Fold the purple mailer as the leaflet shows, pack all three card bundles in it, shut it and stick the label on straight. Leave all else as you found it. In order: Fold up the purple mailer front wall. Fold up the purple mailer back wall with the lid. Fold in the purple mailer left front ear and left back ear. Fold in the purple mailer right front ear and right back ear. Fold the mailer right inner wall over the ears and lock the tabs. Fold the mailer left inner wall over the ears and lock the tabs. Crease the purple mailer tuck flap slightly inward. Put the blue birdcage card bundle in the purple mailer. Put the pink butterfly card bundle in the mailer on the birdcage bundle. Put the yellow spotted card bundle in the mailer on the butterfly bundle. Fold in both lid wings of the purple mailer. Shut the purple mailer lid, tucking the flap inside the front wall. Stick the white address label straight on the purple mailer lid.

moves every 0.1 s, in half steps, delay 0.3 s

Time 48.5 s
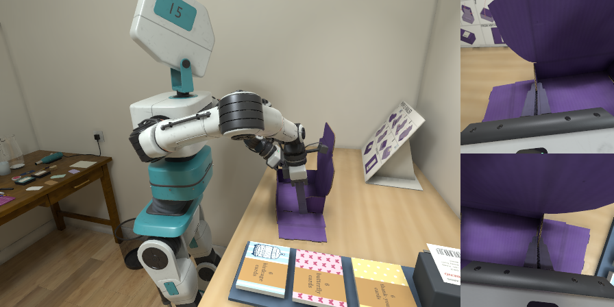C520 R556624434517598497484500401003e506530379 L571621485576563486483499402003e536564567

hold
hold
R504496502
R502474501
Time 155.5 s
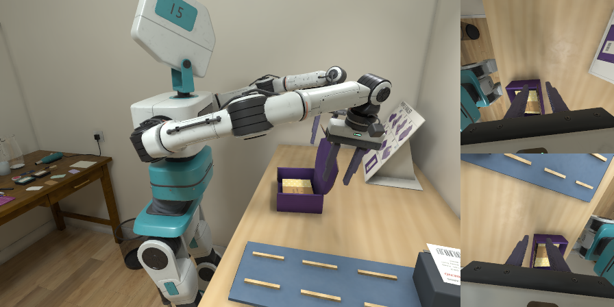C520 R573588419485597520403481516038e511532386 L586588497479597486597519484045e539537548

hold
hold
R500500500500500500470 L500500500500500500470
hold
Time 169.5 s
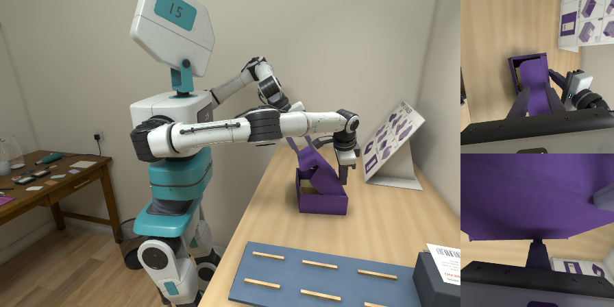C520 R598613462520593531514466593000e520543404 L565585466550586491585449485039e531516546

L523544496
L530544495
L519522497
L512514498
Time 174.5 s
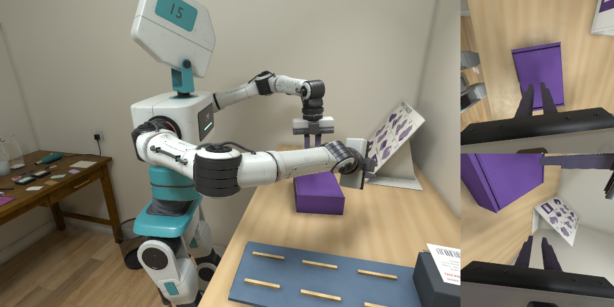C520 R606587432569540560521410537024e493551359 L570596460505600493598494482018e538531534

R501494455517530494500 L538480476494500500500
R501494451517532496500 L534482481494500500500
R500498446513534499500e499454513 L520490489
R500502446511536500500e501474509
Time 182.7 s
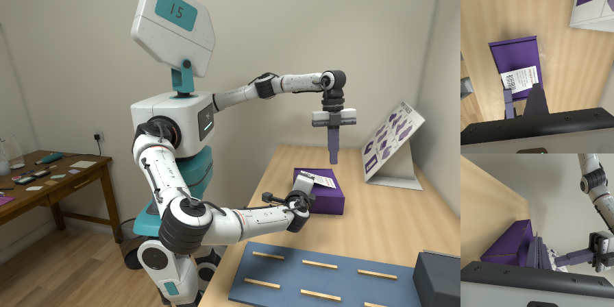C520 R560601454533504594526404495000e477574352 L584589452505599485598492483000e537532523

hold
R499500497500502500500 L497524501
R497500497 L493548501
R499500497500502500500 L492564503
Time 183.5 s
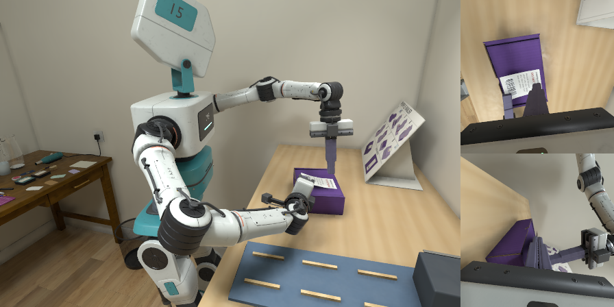C520 R560603453535505594530405494000e477574352 L582600453505599485598492483000e538536525

L499524502
L500516500
hold
hold
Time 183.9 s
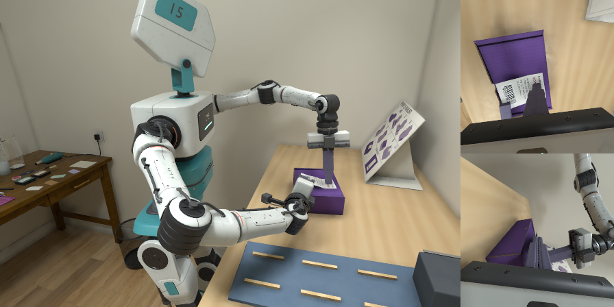C520 R560603453535505594530405494000e477574352 L581608453506599484598491482000e539539528

R500496500
R500492500502500501512
hold
R498498499500498500500
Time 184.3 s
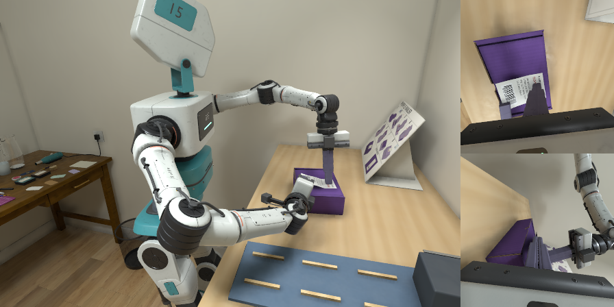C520 R560603453535505594530405494000e477574352 L581608453506599485598491482000e539539528

hold
hold
hold
R500500500
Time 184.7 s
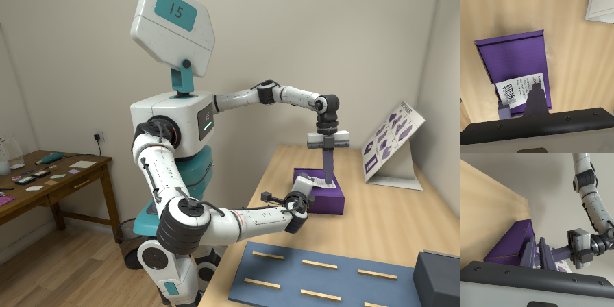C520 R560602454535505594530405494012e477574352 L581608453506599485598491482000e539539528

R489498500500500496500
R478498495497500490500
R475498492497500490500 L500506500
R478496485499500491503 L497494501
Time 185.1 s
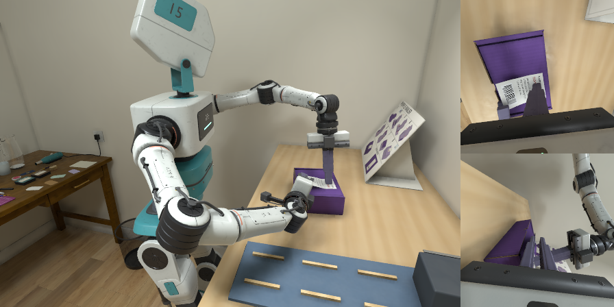C520 R559601453535505594529405494012e476574352 L581608453506599485598491482000e539539528

R481494466500500494500 L490490503
R484490450499500497507 L479488504
R487488441 L465490507
R490490440500500500507 L456494508
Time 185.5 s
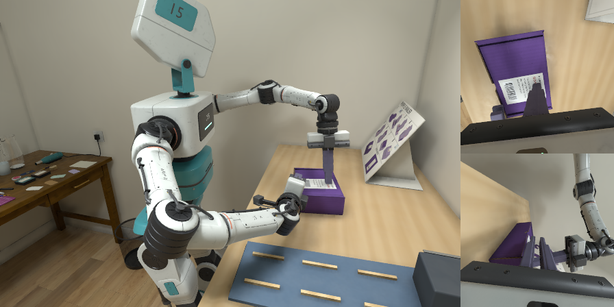C520 R554601450535504594523403496013e471574349 L581607453505599485598492482000e539539528

R494492446 L467504506
R497492454500498500505 L481512503
R501492461e495484496 L493522501
R503494467502500501506 L500524500
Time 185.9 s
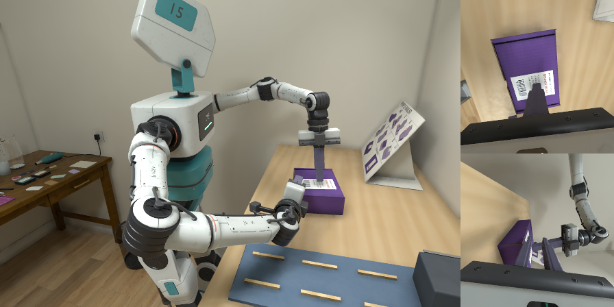C520 R551599438536504593522403496026e464570346 L573606454506599485598491482000e539536533

R502494473 L500516500
R504498474500500500506 L500514500
R506498474 L500504500
R505496476500500500506 L500494500
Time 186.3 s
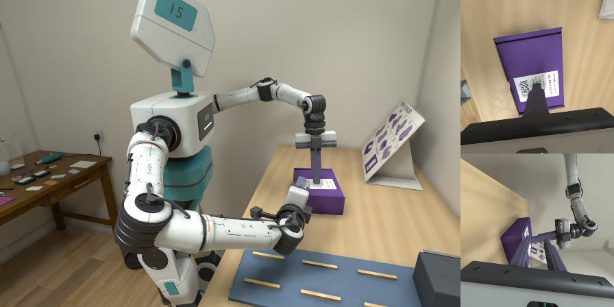C520 R551597429535504594522403496037e461567345 L572608455506599484598491482000e539537534

R505494478 L493488501
R503494477500500500505 L481484503
R503496476 L465490507
R503496476500500500506 L453496509
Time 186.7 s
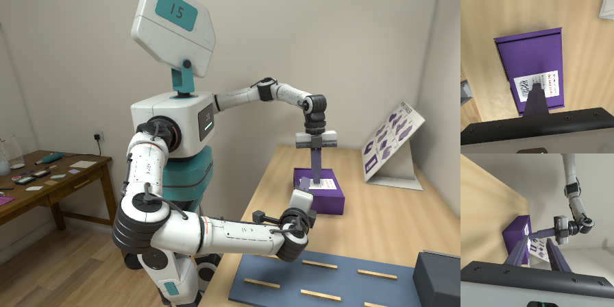C520 R552596424535504594522403496049e460566345 L572608455505599485598492482000e539537534

R505496478 L465504507
R504496480 L483512504
R503498488 L493522501
L498526499
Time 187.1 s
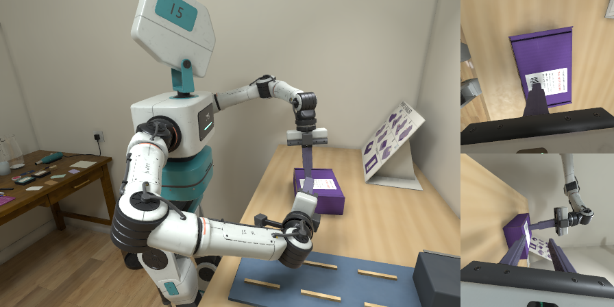C520 R552595419535504594522403496060e460566344 L564606456506599485598491482000e539534538

L500518500
hold
R503502499
hold
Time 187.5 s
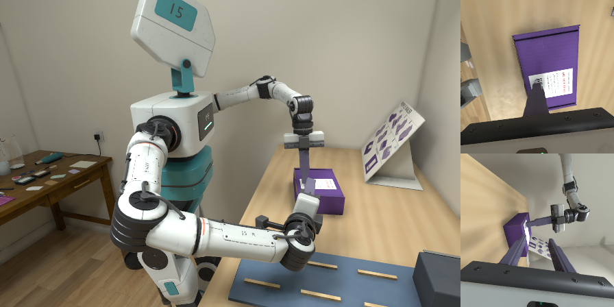C520 R553594417535504594522402496060e460565344 L562609457506599484598491482000e539535539

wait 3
R503502499
hold
R503502499
hold
hold
L500496500
L501478503502500501510
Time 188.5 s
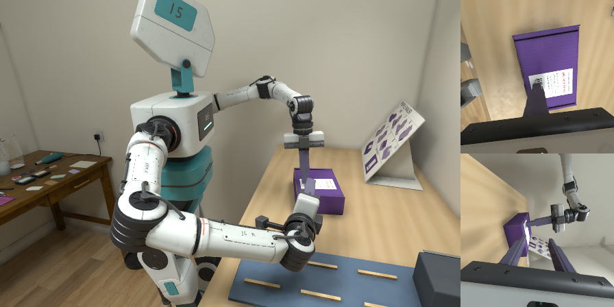C520 R553594416535504594522402496060e460565344 L562609457506599485598491482000e539535539

L509460510502500501500
R500498500 L516454524506500502528
L529448540509500504500
L537442552511500505520
L541438558513500505500
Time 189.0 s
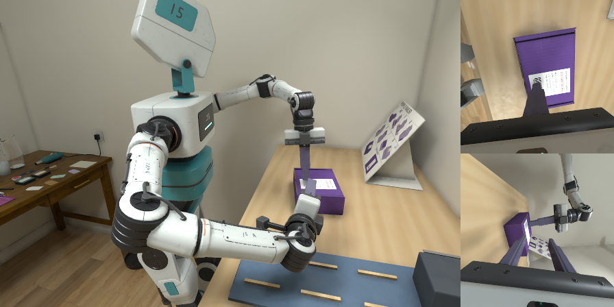C520 R553595416535504594522403496060e460565344 L563604458505599486598492482008e539533539

L539440559513500505513
L532448548511500505500
L526462537510500502500
L513480520
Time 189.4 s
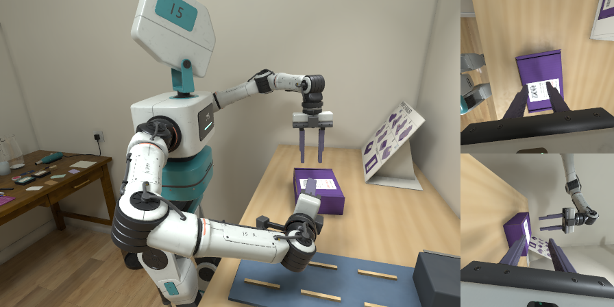C520 R553594416535504594522403496060e460565344 L571592468502600494598497482048e537529540

L504494506502500501500
hold
hold
hold
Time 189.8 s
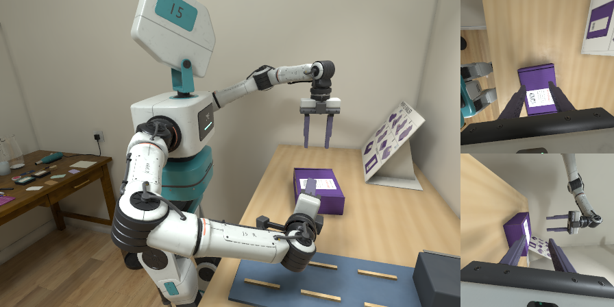C520 R553594416535504594522403496060e460565344 L576583476500600500598500481060e536526539

hold
hold
hold
hold
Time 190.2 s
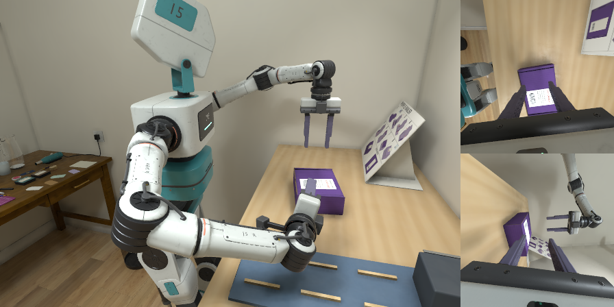C520 R553594416535504594522403496060e460565344 L576583477499600500598501481060e536526539

hold
hold
hold
hold
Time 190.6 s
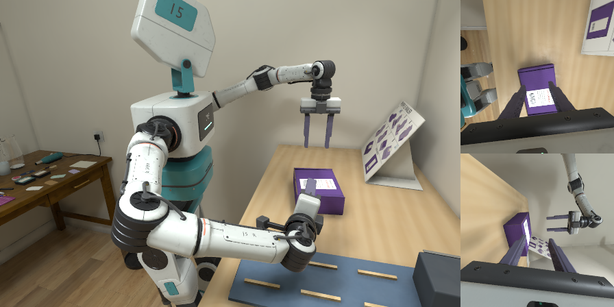C520 R553594416535504594522403496060e460565344 L576583476499600500598501482060e536526539

done
